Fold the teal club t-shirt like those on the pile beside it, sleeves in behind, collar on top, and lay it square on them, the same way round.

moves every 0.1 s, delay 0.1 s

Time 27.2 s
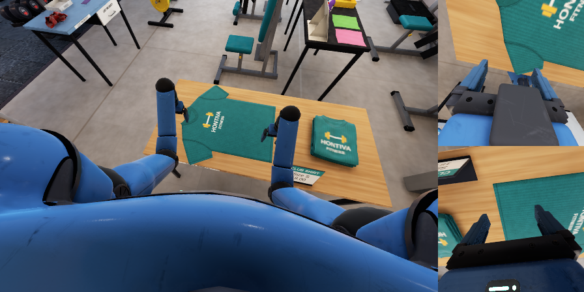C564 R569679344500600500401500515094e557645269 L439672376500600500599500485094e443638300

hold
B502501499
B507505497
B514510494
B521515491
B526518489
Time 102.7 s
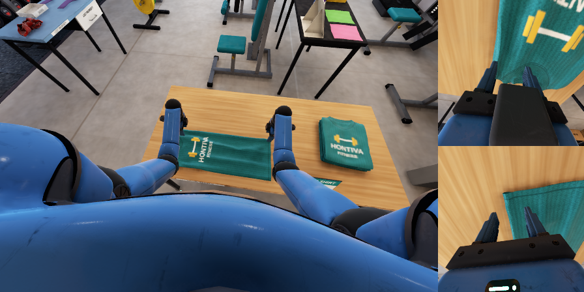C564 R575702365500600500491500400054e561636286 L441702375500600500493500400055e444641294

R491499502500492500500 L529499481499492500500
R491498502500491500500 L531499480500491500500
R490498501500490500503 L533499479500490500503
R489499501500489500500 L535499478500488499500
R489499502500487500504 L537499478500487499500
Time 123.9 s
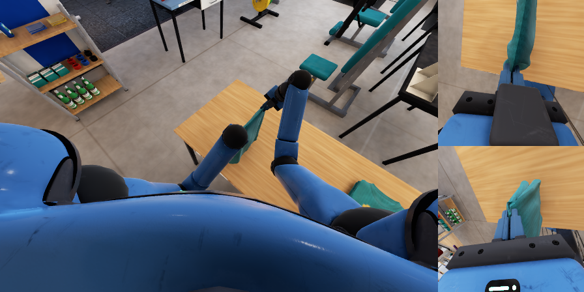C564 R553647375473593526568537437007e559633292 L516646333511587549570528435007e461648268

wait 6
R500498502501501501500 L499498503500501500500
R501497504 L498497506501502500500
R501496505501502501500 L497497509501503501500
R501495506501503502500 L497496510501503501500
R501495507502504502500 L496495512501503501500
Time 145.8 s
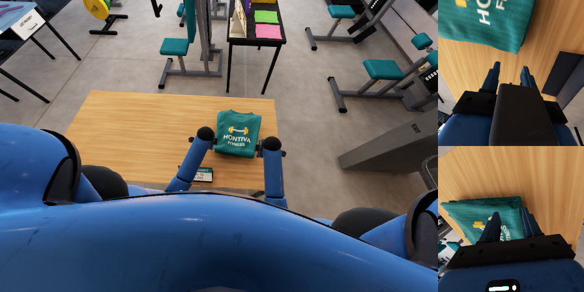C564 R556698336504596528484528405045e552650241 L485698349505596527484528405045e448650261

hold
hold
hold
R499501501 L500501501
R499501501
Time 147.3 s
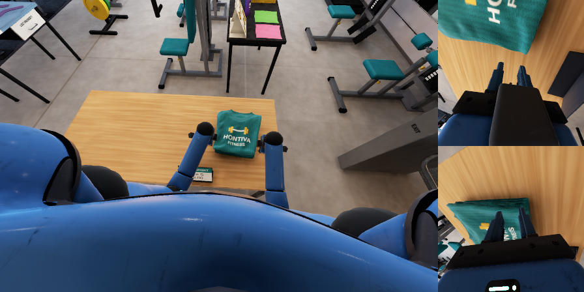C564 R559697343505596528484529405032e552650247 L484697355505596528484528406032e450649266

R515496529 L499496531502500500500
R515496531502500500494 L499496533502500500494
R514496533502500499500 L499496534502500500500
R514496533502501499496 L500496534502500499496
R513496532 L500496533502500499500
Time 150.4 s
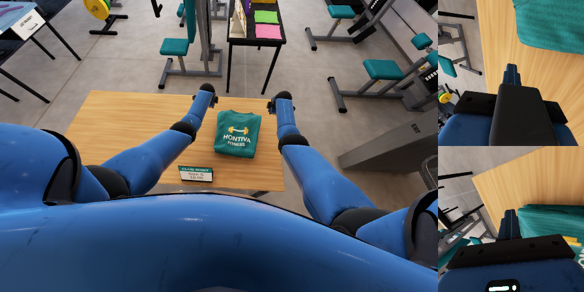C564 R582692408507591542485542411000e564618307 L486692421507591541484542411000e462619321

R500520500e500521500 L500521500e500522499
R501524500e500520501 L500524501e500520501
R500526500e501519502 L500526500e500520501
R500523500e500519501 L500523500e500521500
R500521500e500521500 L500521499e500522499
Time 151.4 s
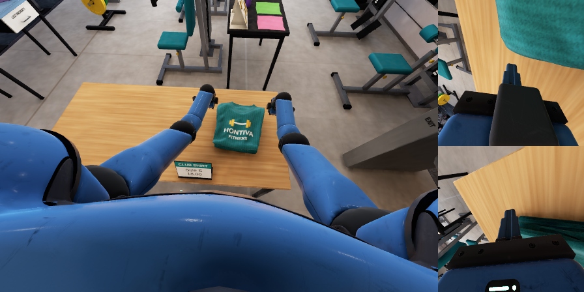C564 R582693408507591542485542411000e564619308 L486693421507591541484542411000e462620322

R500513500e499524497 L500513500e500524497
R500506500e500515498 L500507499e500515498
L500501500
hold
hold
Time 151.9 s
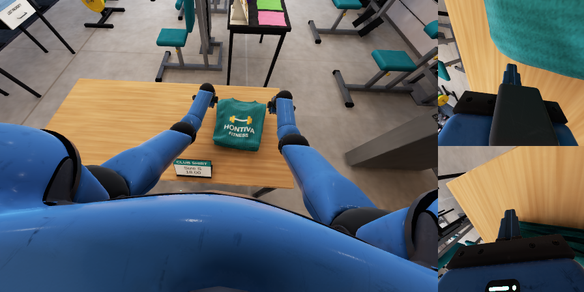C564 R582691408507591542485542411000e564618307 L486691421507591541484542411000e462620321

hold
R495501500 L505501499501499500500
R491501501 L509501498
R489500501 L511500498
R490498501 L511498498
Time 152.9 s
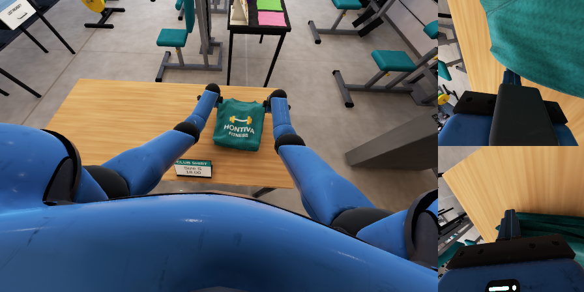C564 R574690409507591542485542411000e561619307 L493690420507590542485543411000e466619320

R491497501 L507497499
R491498502 L508498499
R492499502 L508500499
R493500501 L508500498
R493500501 L507500498
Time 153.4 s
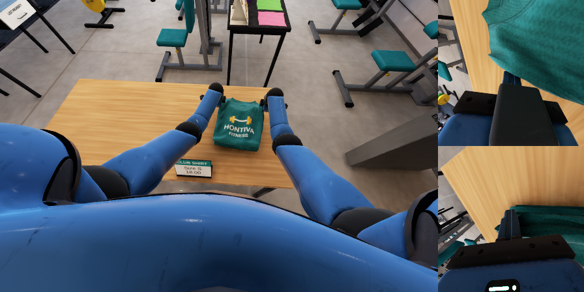C564 R570688410507591542485542411000e558619307 L497688419507590542485543411000e468619320

R493500500 L506500499
R495500500 L504500499
hold
L501500500
R500500500
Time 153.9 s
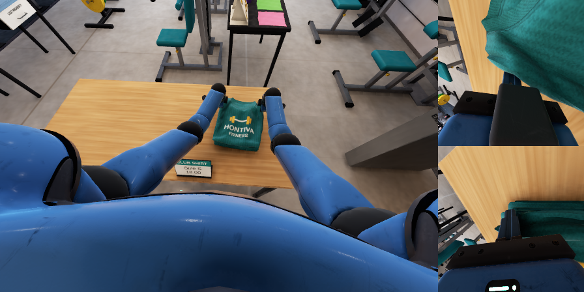C564 R567688410507591542485542411000e557619308 L500688418507590542485543411000e469618320

hold
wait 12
L499500500
R502500500 L498500500
R504500499 L496500500
R506499499 L493499501
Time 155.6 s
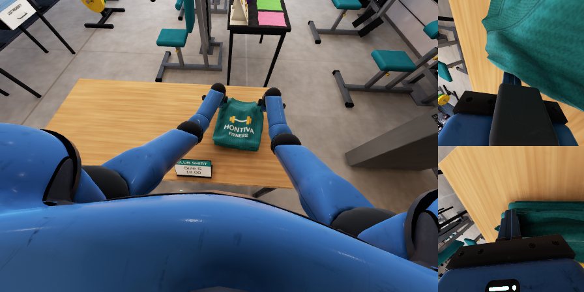C564 R568688410507591542485542411000e557619308 L500688419507590542485543411000e469618320

R508499498 L491499501
R510499498 L490499501
R511499498 L489499501
R511498498 L488499502
R511499498 L488499502
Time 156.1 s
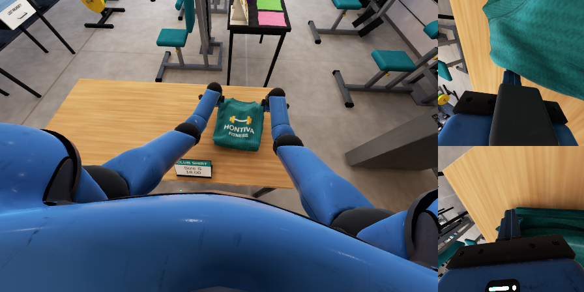C564 R573688409507591542485542411000e559619307 L494688419507590542485543411000e467620320

R511499498 L488498502
R512498498 L489499502
R512498497 L489499502
R511499498 L488499501
R510499498 L489499501
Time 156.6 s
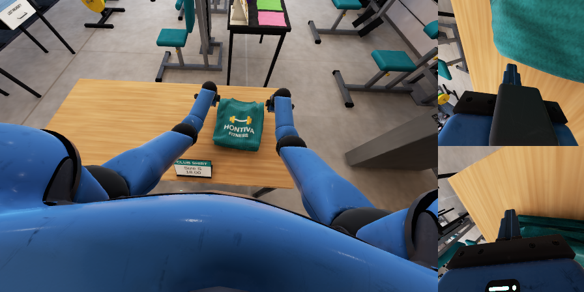C564 R579688408507591542485542411000e562620306 L488687420507590542485543411000e463621320

R509499499 L491499501
R507499499 L493499501
R505499499 L494499501
R503499499
hold
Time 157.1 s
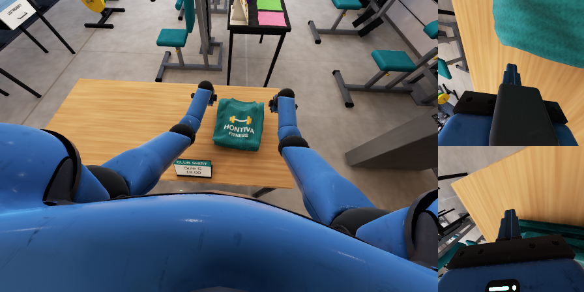C564 R583687408507591542485542411000e564620306 L484687421507590542485543411000e461621320

hold
hold
R501496500500500500510 L499496499500500500510
R502491499500500500520 L498492499500500500520
R503487498 L497487499
R504483498500500500536 L496483499501500500534
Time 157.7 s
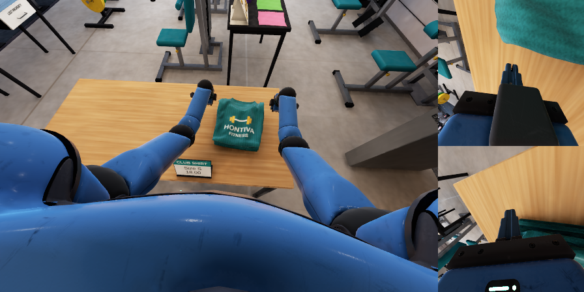C564 R584685407507591542485542411004e565620305 L483685421507590542485543411009e461622319

R504480497501500500500 L495480499
R504479495501500499524 L494479498501500500519
R504479494501500499500 L494478497
R504478494502500500513 L494479496501500500513
R503479491502500500500 L493479494502500499500
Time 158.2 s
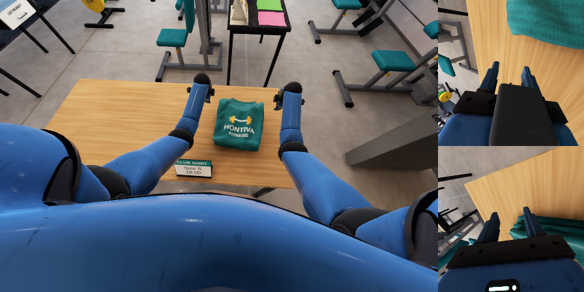C564 R586674405508590544485544412057e565624302 L480674420507590544485544412056e459625316

R502480490502500500511 L493480492502500499512
R502481488502500500500 L494480490502500500500
R502481486502500500511 L494481488503500500510
R502482484503500499500 L494482486503500500500
R502482483503500499506 L494482484503500499506
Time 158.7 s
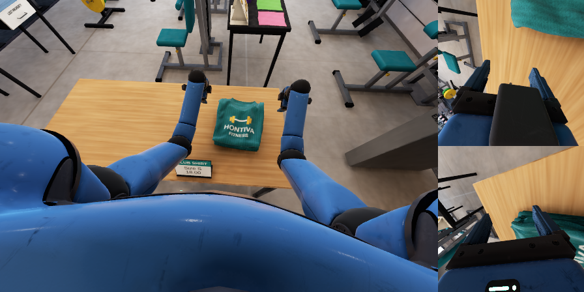C564 R587664400508588547485548413085e565629296 L477664415508588548486548414085e457630311

R501484484503500500500 L494484485503500499500
R500487485503500500503 L495487487503500500503
R500491488 L496490490502500500500
R501493492501500499500 L498494492501500500500
R500497496 L499497496
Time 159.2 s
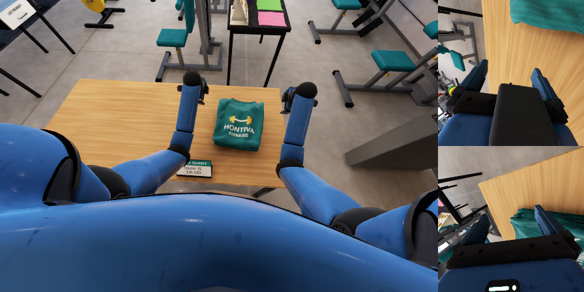C564 R588656391509585552486553416094e564634289 L474656408509585552486553416094e455635304

R500499499
hold
hold
hold
hold
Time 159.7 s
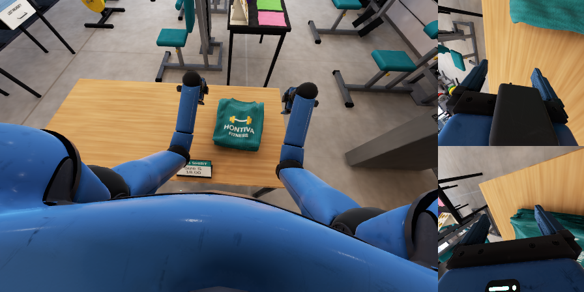C564 R588655390509585552486553416094e564635288 L474655407508585552486553416094e455636303

hold
hold
hold
hold
hold
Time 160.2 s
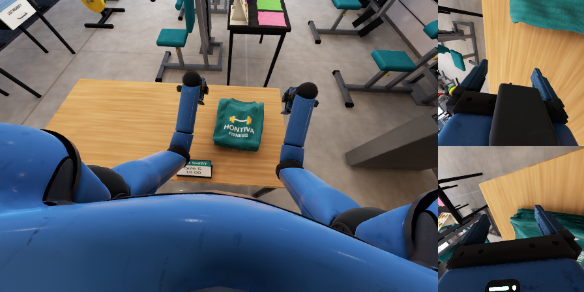C564 R588655390509585552486553416094e564635288 L474655407508585552486553416094e455636303

done
